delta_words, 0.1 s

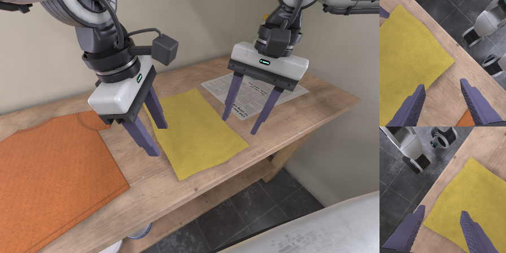R 126 287 276, -13 98 -12, -82 -4 57, 66. L -73 285 225, 18 98 2, -13 5 -99, 65. Base. Head -18 48. Camera 594, 0 74 67, 100 0 0

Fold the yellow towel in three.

R right 6 down 23 away 7 tipnear 1 cw 6 tipleft 1 close 6 L right 15 down 24 near 1 ccw 8 tipright 1 close 5 B500500500
